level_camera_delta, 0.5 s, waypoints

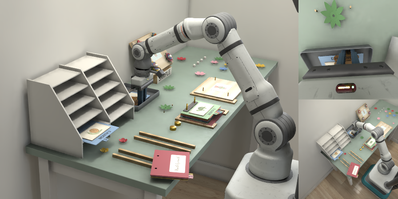R -7 807 1864, 1 100 -1, -45 0 -89, 16. Base. Camera 823, 1 39 92, 100 -3 0

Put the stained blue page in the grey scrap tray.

R501494500500500500510
